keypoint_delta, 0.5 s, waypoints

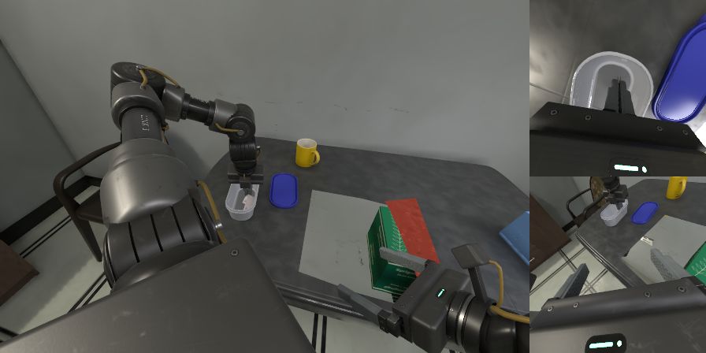R 177 365 198, -52 47 71, 81 1 59, 110. L -58 528 583, 1 98 21, 100 0 -5, 2. Camera 545, 0 62 79, 100 0 0

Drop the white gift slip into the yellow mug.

R500500501 L496486451500453600509453600
